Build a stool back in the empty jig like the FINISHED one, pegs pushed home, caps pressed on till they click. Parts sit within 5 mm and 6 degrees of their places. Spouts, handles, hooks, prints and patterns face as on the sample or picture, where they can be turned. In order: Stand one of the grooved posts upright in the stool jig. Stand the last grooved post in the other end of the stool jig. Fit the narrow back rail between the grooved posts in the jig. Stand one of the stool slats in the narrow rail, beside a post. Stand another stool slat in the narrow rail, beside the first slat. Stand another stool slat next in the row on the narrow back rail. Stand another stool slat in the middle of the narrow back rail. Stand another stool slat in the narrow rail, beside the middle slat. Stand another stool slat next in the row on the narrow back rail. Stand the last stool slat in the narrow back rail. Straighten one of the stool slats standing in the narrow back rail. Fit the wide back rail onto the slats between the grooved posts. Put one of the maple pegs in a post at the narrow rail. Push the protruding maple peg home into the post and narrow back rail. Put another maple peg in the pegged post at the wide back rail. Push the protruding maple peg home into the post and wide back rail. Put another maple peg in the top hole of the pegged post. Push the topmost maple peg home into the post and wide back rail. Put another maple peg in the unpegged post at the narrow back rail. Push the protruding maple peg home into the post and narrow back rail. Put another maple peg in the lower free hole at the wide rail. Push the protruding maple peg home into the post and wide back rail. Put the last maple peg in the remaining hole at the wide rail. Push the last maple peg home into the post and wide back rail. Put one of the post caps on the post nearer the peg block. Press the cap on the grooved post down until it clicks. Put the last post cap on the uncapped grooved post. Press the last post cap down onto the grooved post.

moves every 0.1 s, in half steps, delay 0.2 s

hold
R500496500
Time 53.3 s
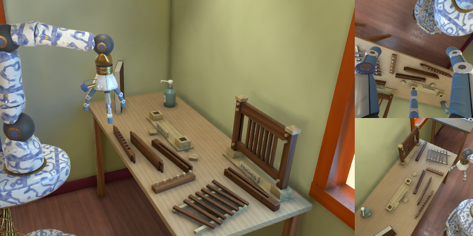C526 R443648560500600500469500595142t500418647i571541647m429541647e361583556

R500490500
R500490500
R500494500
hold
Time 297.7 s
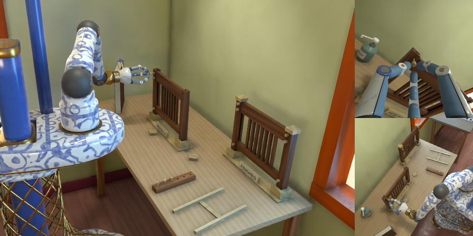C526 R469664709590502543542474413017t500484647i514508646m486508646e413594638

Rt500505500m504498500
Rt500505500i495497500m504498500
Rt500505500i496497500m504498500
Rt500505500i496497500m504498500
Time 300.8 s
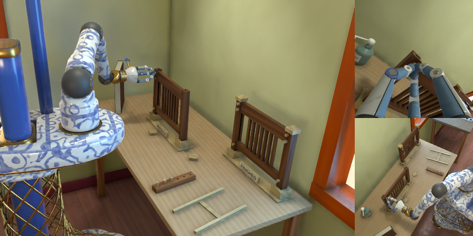C526 R477664712590503543542474413000t500495647i506505647m494505647e416596639

R508522412488516516500t500498497i498497495m502498495
R523526404486518520500t500487499i509504499m491504499
R528528404486520520500t500487500i511506500m490506500
R532528404488520521500m491505502
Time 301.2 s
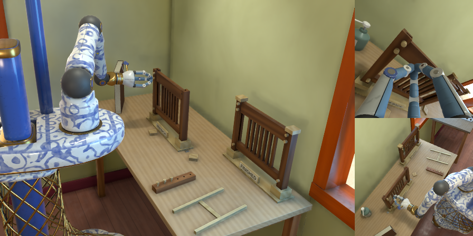C526 R476668696593514535538472412000t500493646i506504646m493504645e416589636

R532526404487520522500
R532526404485518521500
R533526402488518521500e530468479
R533524402489516521500e529468477
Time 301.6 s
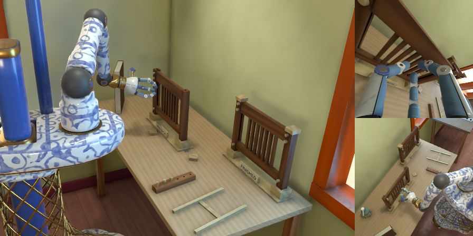C526 R482674675593531520530468410021t500481646i516509646m484509646e423580632

R535522403489514521500
R535522403489514521500
R532522404491514522500
R532520404491512522500
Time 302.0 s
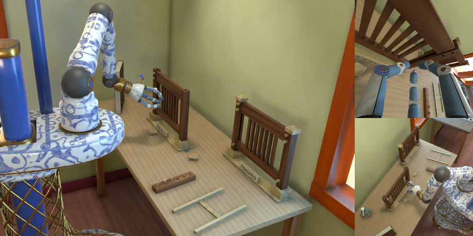C526 R489680653588546508526465410022t500481646i517510646m484509647e430574627

R535518403491512522500
R533518402493512523500
R533518402494510521500
R535518403495510520500
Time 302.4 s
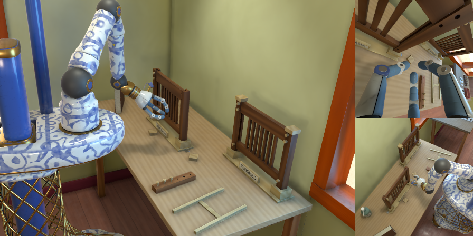C526 R496685632580560497524464410022t500481646i517510646m484509647e439568620

R535518403494510521500
R533516402496508522500
R532514404496508521500
R532516404496510521500
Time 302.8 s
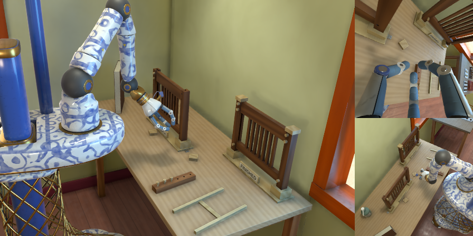C526 R503690610569572490524464410022t500481646i517510646m484509647e449564612

R535516403496510521500
R535516403496508521500
R533516402496506521500
R533514402497504519500
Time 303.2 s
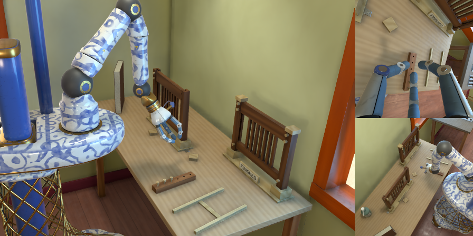C526 R510694589556581484523466409022t500481646i517510646m484509647e460562601

R530516403497504519500
R531516402498504517500
R529516405500504518500
R528514413499502515500
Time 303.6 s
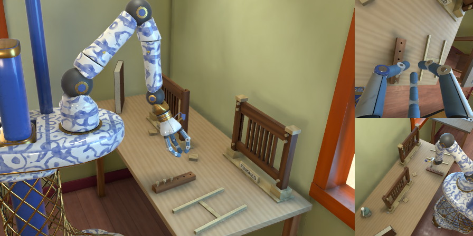C526 R516697567543588480525468409022t500481646i517510646m484509647e471562587

R523510427498500513500
R515508447500500509500
R510504467
R505502485501500503500
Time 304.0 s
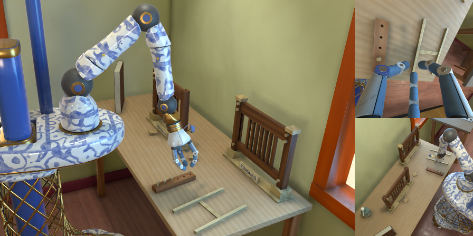C526 R521700549533592479527470409022t500481646i517510646m484509647e478565574

hold
hold
hold
hold
hold
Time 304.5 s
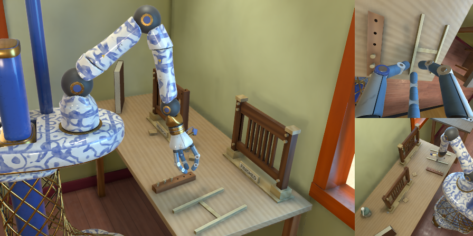C526 R522701546531593480528471408022t500481646i517510646m484509647e480565570

hold
R501498503
hold
R500500500
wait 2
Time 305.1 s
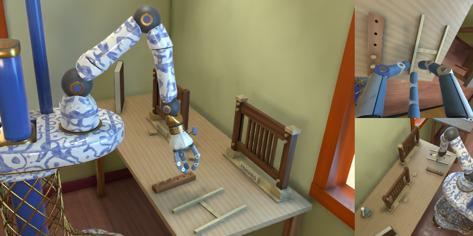C526 R522701546531593480528471408022t500481646i517510646m484509647e479565570

B500502500
B500506500
B499512500
B499519500
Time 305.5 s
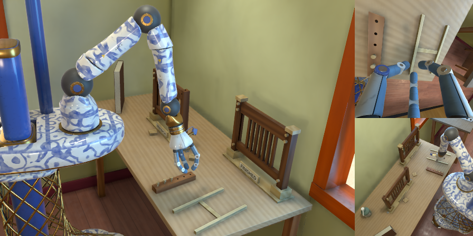C526 R522701546531593480528471408022t500481646i517510646m484509647e479565570

B499525500
B499530500
B498536500
B497541500
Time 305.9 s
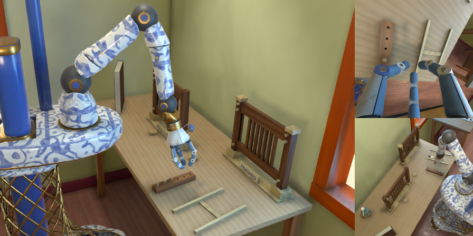C526 R519701555531593480528471408022t500481646i517510646m484509647e477565578

B497544500
B498547500
B498550500
B497553500
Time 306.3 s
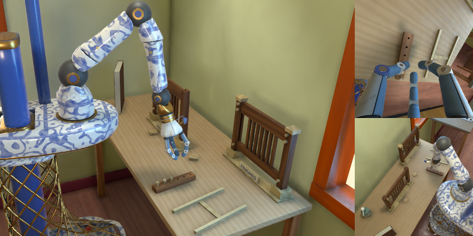C526 R512701572531593480528471408022t500481646i517510646m484509647e470565594

B497554500
B497554500
B497553501
B497552501
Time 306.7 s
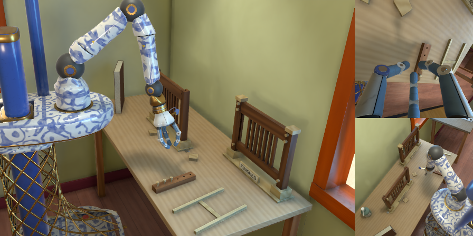C526 R504701594531593480528471408022t500481646i517510646m484509647e462565615

B498550500
B498548500
B498544500
B498540500
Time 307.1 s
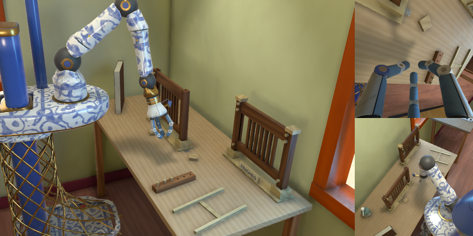C526 R496701615531593480528471408022t500481646i517510646m484509647e454565637

B498535500
B498530500
B499524500
B499518500
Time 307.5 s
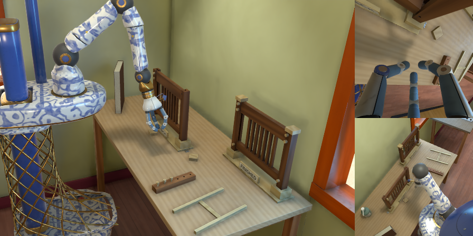C526 R489701631531593480528471409022t500481646i517510646m484509647e448565654

B499511500
B500505500
hold
hold
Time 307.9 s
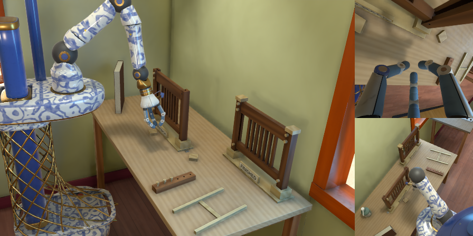C526 R487701638531593480528471409022t500481646i517510646m484509647e445565661

hold
R503498486499500502500
R508500470500500504500
R516506445503498508500
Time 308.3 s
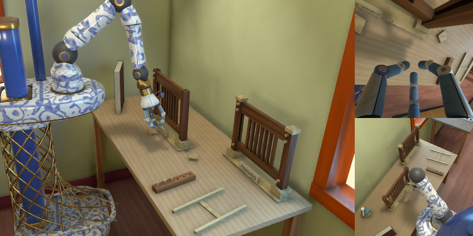C526 R487701637531593480528471409022t500481646i517510646m484509647e445565661

R523510422504498511500
R528514409503496513500
R529514405503494513500
R528516402504492513500
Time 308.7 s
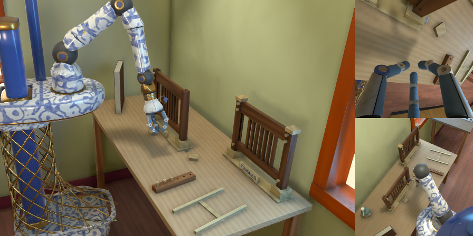C526 R491703624525595482531474408022t500481646i517510646m484509647e447567652

R527516402507492513500
R527516402508490511500
R526516403508490511500
R526516403508490511500
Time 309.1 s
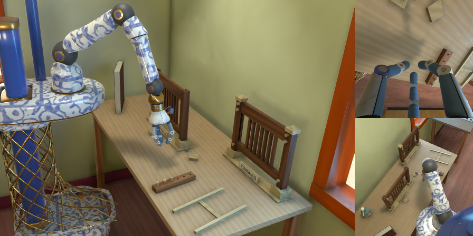C526 R496706602516598487539482410022t500481646i517510646m484509647e451574634

R527518402508488511500
R526520403508488511500
R525520405506490510500
R524520416504490509500
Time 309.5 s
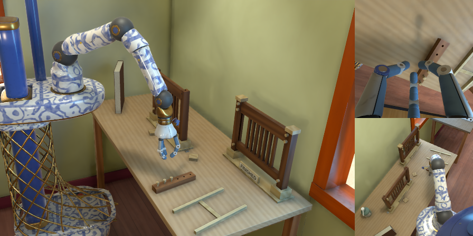C526 R501710581508600495548492413022t500481646i517510646m484509647e452585617

R520522432505492507500
R514520458503496504500
R507518481500498500500
R503510495
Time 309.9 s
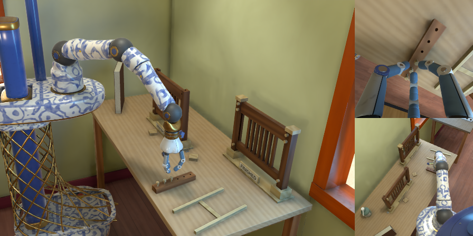C526 R505715564501600500554500416022t500481646i517510646m484509647e452603605

hold
hold
hold
hold
R502514501
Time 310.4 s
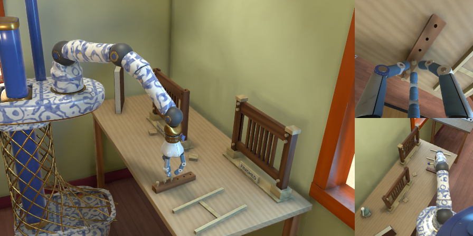C526 R506717563501600500554499416022t500481646i517510646m484509647e452608603

R502526501
R502530501
R502524501
R500516500
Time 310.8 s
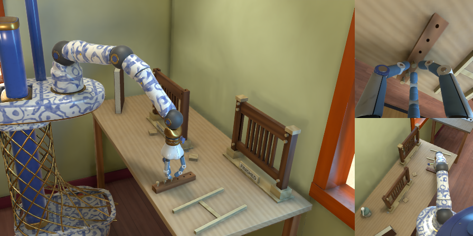C526 R506721563501600500554499416022t500481646i517510646m484509647e453610603

hold
hold
Rt500502500i498499500m502499500
Rt500504500i496498500m504498500
Rt500504500
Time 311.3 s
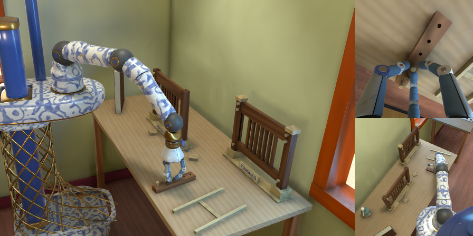C526 R506724563501600500554499416022t500481646i517510646m484509647e453613603

Rt500504500i496497500m505498500
Rt500504500i496497500m505498500
Rt500504500i496497500m504497500
Rt500502500i498499500m502498500
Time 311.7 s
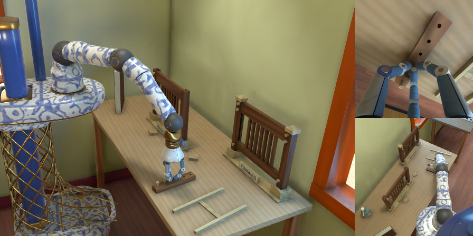C526 R506724563501600500554499416012t500486646i513507647m488507647e453613603

Rt500505497i492496495m508495495
Rt500512493i484491489m516491489
Rt500517490i479488485m522488484
Rt500516491m520488485
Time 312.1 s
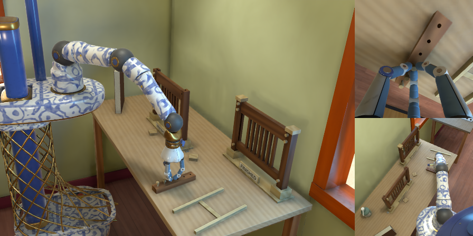C526 R506724563501600500554499416008t500487646i511506647m490506647e453613603

hold
Ri481489487m519488486
hold
hold
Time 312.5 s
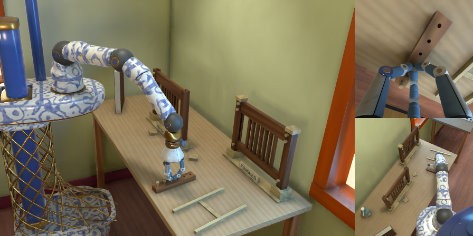C526 R506724563501600500554499416007t500488646i510506646m491505646e453613603

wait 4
R500484500
R499468502
R496460516496498494500
R492464538493498487500
R485476566487496480500
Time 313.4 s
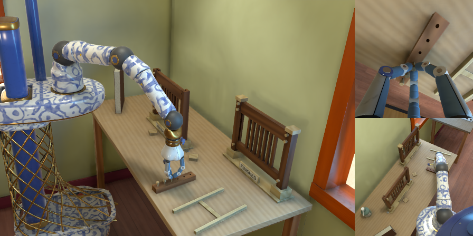C526 R506720563501600500554499416007t500488646i510506646m491505646e453610603

R481488587483494471500
R478494598483494467500
R476500602485496468500
R478502603488496465500
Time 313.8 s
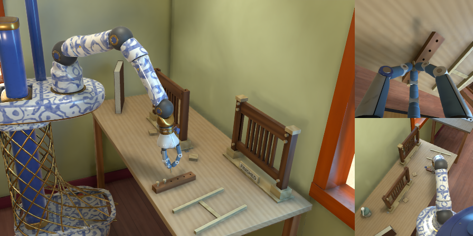C526 R504715576517598490555483419007t500488646i510506646m491505646e451590611

R481500606491494464500
R479498606496494462500e500496504
R481498606501494462500e507512499
R482496603505494462500e510528489
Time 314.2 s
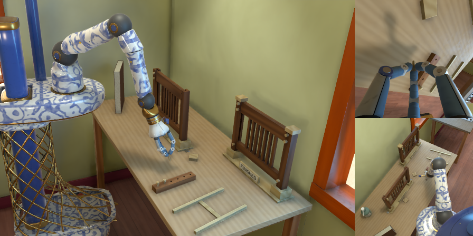C526 R501714598542589482551461423007t500488646i510506646m491505646e450581617

R486496596509494464500
R488498583512490463500
R492502570513486464500
R496504554516484468500
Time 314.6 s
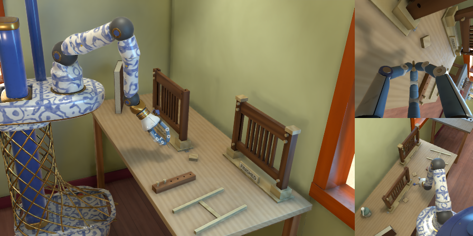C526 R498713621565575486541450424007t500488646i510506646m491505646e452586616

R498504539517482470500
R500506527517480470500
R503508517517478470500
R505510507517478470500
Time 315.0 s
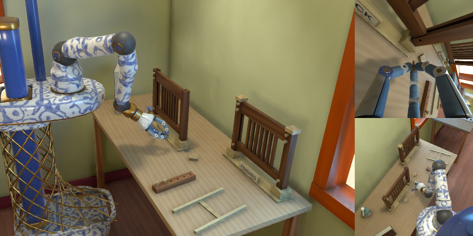C526 R497713634582558501537448423007t500488646i510506646m491505646e454599609

R504510500516478472500
R506512496516478472500
R508512493516480472500
R510510494515480470500
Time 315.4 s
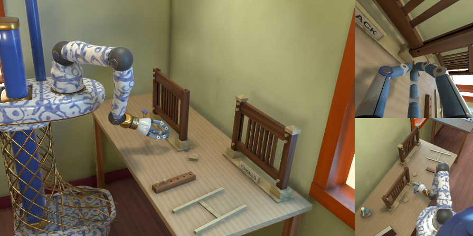C526 R498714637590538520538449423007t500488646i510506646m491505646e452613601

R510510494515482470500
R513510497513484473500
R513508500512488477500
R514506503508492484500
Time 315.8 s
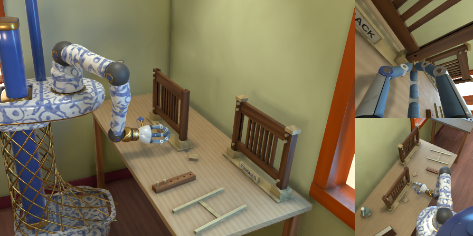C526 R500715637592514537539450423007t500488646i510506646m491505646e448627596

R515502505504496493500
R511500505t500516491i482488487m518488487
R505500503
hold
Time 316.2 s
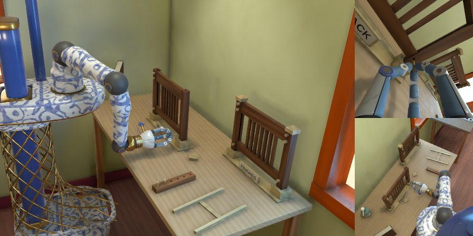C526 R503716637590500544538450422007t500488646i510506646m491505646e447636596

hold
hold
R503500499502498496500
R506502501
R508502502502498496500
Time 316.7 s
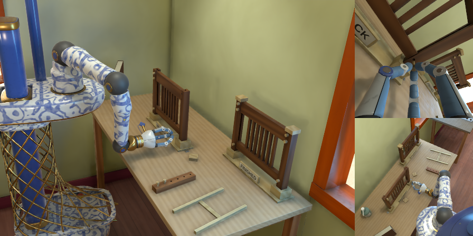C526 R504716638590500544538450422007t500488646i510505646m491505646e448636597

R510500503
R509500504
R509500504
R509498504
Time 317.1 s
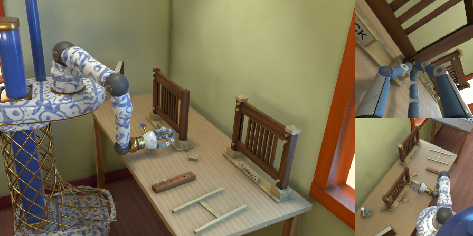C526 R506716638589497545538449422007t500488646i510505646m491505646e448638597

R511498505
R513498506499500502500
R511498505498500504500
R507498504
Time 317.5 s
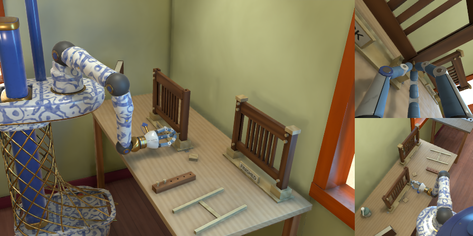C526 R508716639589497545538450422006t500488646i510505646m491505646e448637598

hold
hold
hold
Rt500509496i490494495m509493495
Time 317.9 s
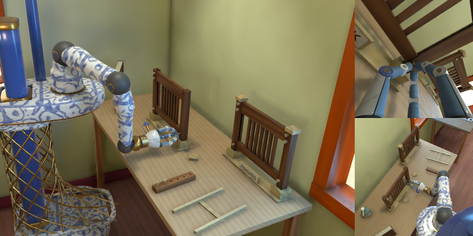C526 R509716640589499545538450423007t500488646i510505646m491505646e449636599

R500500500t500501500i499500500m501500500
Rt500499500i501500500m499500500
R498500499t500498500i501501500m499501500
R491498496497500501500t500498499i502501499m499501499
R482498491498502504500m499501499
R479500492
R481500493499502502500m497501500
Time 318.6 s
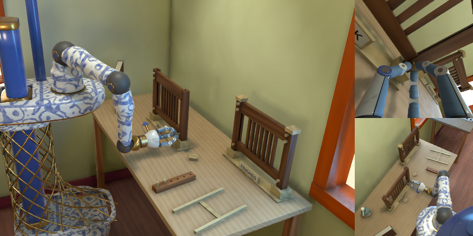C526 R507716639589500545539449423012t500485646i512507646m489507646e449636598

Rt500499501i501501501
R496500498
Rt500499501i501501501
Rt500504500i496498500m503498500
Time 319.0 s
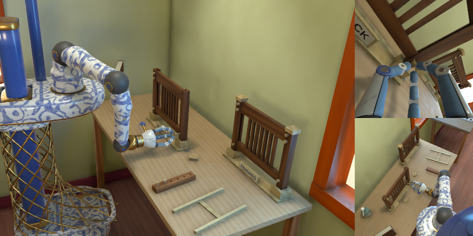C526 R504716638590501544538449423015t500484646i514508646m487508646e448635597

R500498500t500505500i496498500
Rt500505500i496498500m503498501
Rt500505500i496498500m503498500
Rt500505500i496498500m504498500
Rt500505500i496498500m505498500
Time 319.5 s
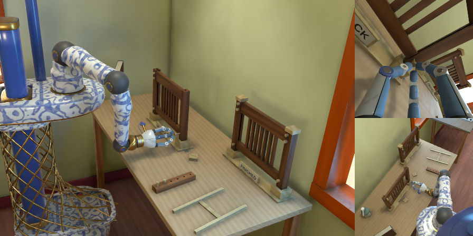C526 R504716638590501544538449423009t500488647i511506646m489506646e448635597

Rt500505500i496497500m504498500
Ri496497500m504498500
R505500503t500503498i497498498m503498498
R514500507t500505497i494496496m506496496
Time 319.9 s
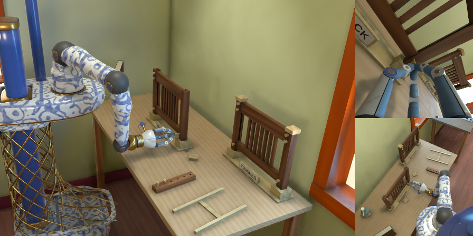C526 R504716638590501544538449423001t500493647i508505647m492505647e448635597

R520500510t500506497i494496496
R521498511m506496497
R521498511t500511495i487492493m513492493
R523498512t500524485i472483477m528483477
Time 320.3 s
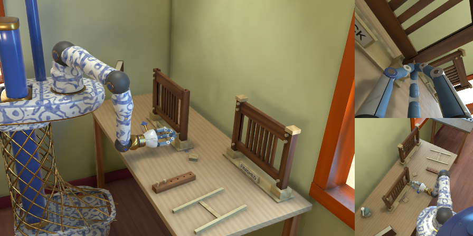C526 R507716639590501544538449423000t500494647i507504647m493504647e449635598

R521498511t500534472i461477457m539477457
R516500508t500535470i460476453m540476454
R513500506i460476454
R516498508t500535471
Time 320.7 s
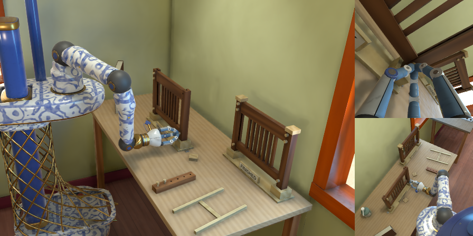C526 R511716641590501544538449423000t500495647i506504647m494504647e450635600

R520498510
R523500512
R525500512
hold
